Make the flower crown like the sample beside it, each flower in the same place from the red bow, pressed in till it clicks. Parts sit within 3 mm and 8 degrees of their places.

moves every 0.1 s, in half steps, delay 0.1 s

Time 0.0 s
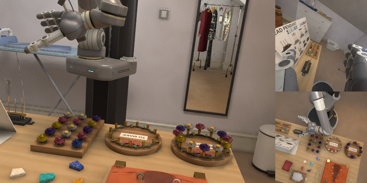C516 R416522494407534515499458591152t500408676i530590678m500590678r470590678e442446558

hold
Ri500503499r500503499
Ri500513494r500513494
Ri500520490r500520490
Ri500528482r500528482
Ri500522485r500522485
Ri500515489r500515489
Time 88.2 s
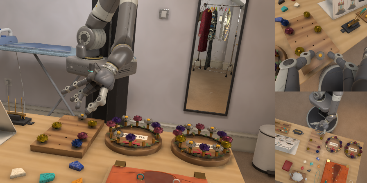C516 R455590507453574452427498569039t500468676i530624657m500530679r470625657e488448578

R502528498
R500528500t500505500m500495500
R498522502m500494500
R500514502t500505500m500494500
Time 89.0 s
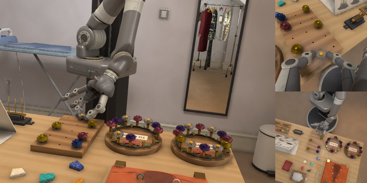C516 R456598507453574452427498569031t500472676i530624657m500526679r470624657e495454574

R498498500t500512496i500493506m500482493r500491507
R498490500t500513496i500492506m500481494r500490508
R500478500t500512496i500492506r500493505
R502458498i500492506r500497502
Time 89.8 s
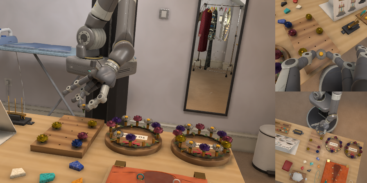C516 R459583504454575452427498568029t500473676i530606671m500525678r470608670e479443581

R566478447r500498501
R575492440i500496502r500501499
R575498438i500496502r500499500
R575500438
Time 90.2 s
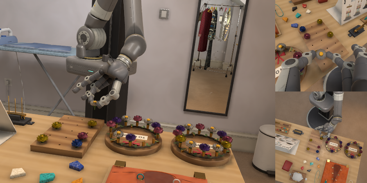C516 R473579492453574453427498569029t500473676i530599674m500525678r470605672e485447576

R575500440r500496502e542532472
R575500440i500498501r500495502e542534472
R575500438
R575500438i500498500r500495502
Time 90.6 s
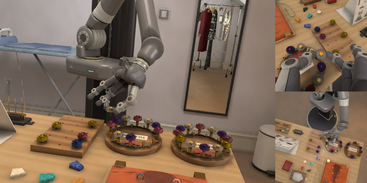C516 R490579479453574453428497569029t500473676i530596676m500525678r470600674e494455569

R573500437r500495502
R573504439
R573512441
R563524450e517548450
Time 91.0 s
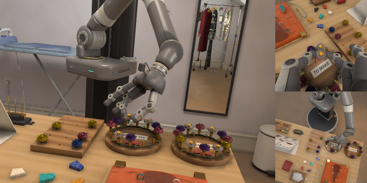C516 R508580463453574453428497569029t500473676i530594676m500525678r470595676e501465560

R548532460e503544448
R528528474e503532464
R516518486
R506508497
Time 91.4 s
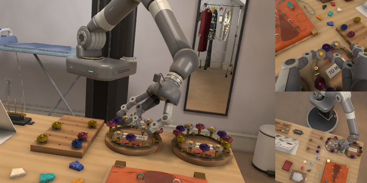C516 R515586457453574453428497569029t500473676i530594676m500525678r470595676e502473551

hold
hold
hold
hold
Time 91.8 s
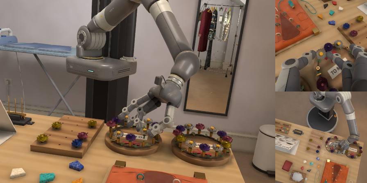C516 R516587457453574452427498569029t500473676i530594676m500525678r470595676e502473552

R498504500
R498508500
R500510500
R500510500
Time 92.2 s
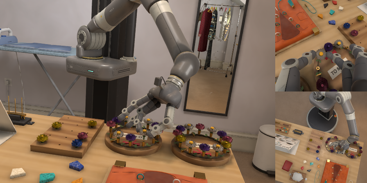C516 R516588457453574452427498569029t500473676i530594676m500525678r470595676e503474551

R500510500
R500510500
R500510500
R500510500
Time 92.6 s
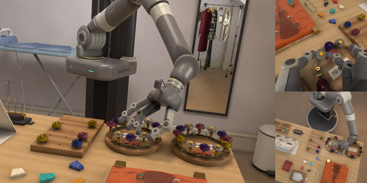C516 R516590457453574452427498569029t500473676i530594676m500525678r470595676e503475550

hold
hold
hold
R500510500t500515495i500501500m500476491
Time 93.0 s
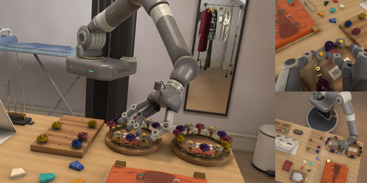C516 R516591457453574452427498569029t500473676i530594676m500525678r470595676e504475550

R500518500t500516494m500474490
R500518500
hold
R500502500
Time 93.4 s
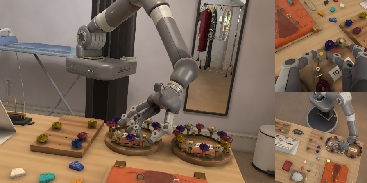C516 R516592457453574452427498569028t500474675i530595676m500525678r470595676e504476550

R500492500
R500492500
R500492500
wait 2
R500494500t500508498m500487496
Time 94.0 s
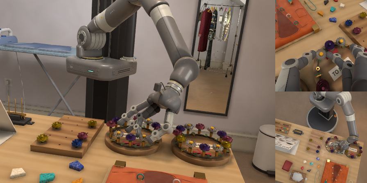C516 R516592457453575453427498569028t500473675i530595676m500525678r470595676e504476550

R500498500t500499500m500499500
Rt500498500m500501500
Rt500497500m500502500
Rt500497500m500503500
Rt500497500
Rt500498500
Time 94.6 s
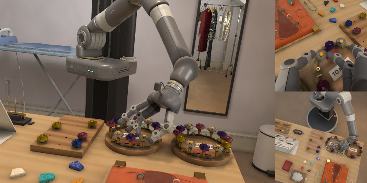C516 R516592457453574452427498569037t500469676i530595676m500529679r470595676e504476550

Ri500512494m500502500r500512494
Rt500499500i500517491m500501499r500520489
R500502502i500517490r500520488
Rt500499500i500516489r500517488
Ri500514489r500512491
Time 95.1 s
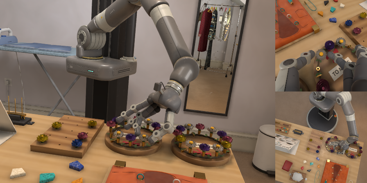C516 R516592457453574452427498569039t500468676i530613666m500530678r470615664e504476550

Rr500509493
Ri500506495
R498494500
R498484500i500502499r500501499
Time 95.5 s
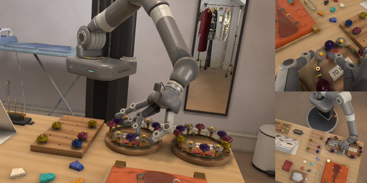C516 R516592457453574452427498569039t500468676i530623658m500530678r470624658e504475550

R490466501
R476446501
R456440498
R436446497498498500500
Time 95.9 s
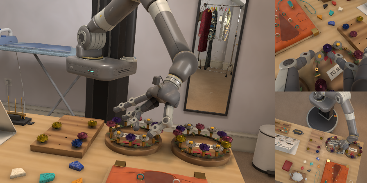C516 R512583457453574452427498568039t500468676i530625657m500530678r470624657e498468553

R420462495498498502500
R410480496500498502500e464464513
R406494495500498502500
R407498497498496502500
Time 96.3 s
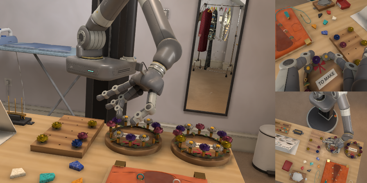C516 R494576456454574451426498567039t500468676i530625657m500530678r470624657e490460555

R407498497
R406500495500498502500
R406502495500498502500
R406500497498498500500
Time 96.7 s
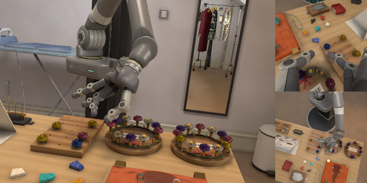C516 R473577455454572449424498565039t500468676i530625657m500530678r470624657e482455556

R406502497498498500500
R406506495500498502500
R408520495500498502500
R407534497498496502500e502514482
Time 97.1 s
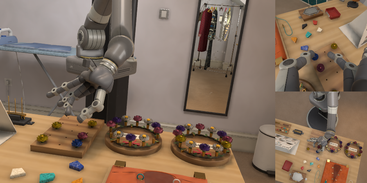C516 R453578454455572447423498564039t500468676i530625657m500530678r470624657e476454554

R415544498e516526474
R432548497
R450542497
R470528500
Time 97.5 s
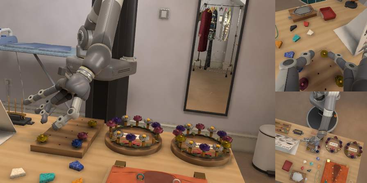C516 R436587453455571446422498563039t500468676i530625657m500530678r470624657e479460548

R488514502500498502500
hold
hold
hold
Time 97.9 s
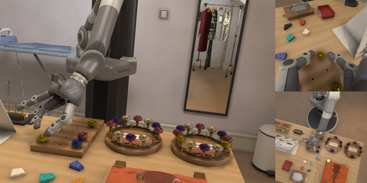C516 R433590454455571446421498562039t500468676i530625657m500530678r470624657e480461547

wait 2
R498498498
hold
R500498498
hold
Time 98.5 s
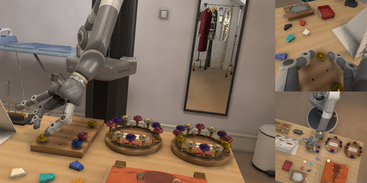C516 R433590453455571446421498562039t500468676i530625657m500530678r470624657e479461547

hold
R500512502
R500524502
R500530502
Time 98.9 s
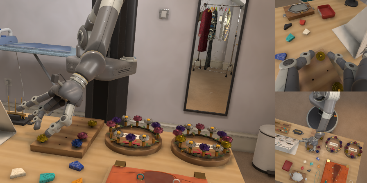C516 R433593453455571446421498562039t500468676i530625657m500530678r470624657e480462545

R500528500t500504500m500497500
R500522500t500505500m500496500
R502514500m500496500
Rt500505500m500496500
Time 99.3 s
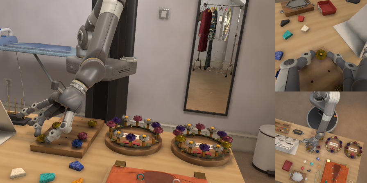C516 R433597453455571446421498562033t500471676i530625657m500527678r470624657e481465542

Rt500501500m500499500
Rt500504499i500499501m500493498r500498502
Rt500508497i500495504m500486495r500493506
Rt500511496i500492507m500482494
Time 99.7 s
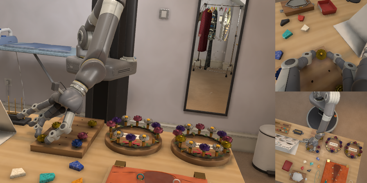C516 R433597453455571446421498562030t500473676i530622660m500526677r470621660e481465542

Ri500492506m500484495r500493506
R498496500t500511497i500492506m500483495r500492506
R498486500i500492506r500492506
R502468502i500492505r500492506
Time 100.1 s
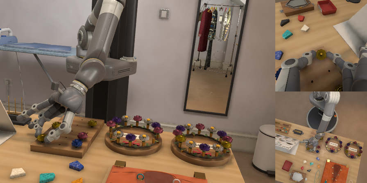C516 R433596453455571446421498562029t500473675i530614666m500525677r470613667e481465543

R506448503i500492505r500492505
R516434502i500492505
R532428502i500492505r500498501
R558438506i500492504r500496502
